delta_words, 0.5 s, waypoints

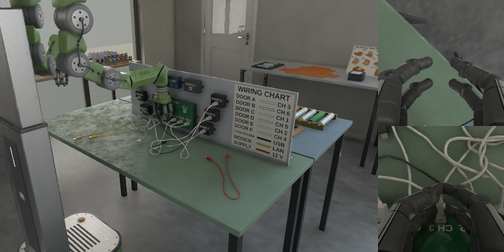R -138 585 1567, 2 100 3, -79 0 61, 0, tips 19 -2 146, 18 6 147, -18 11 146, -18 -12 145. L -797 479 1907, 1 100 0, -6 0 100, 24, tips 19 20 147, 18 -20 147, -18 -20 147, -18 21 147. Base. Camera 665, 0 37 93, 100 0 0

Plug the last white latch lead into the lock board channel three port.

R right 7 up 3 away 8 tipaway 2 tipright 1t500533475i500453460m500456466r500544468 L right 0 tipaway 0 open 1t500501499i500500500m500499500r500500500 B500500501
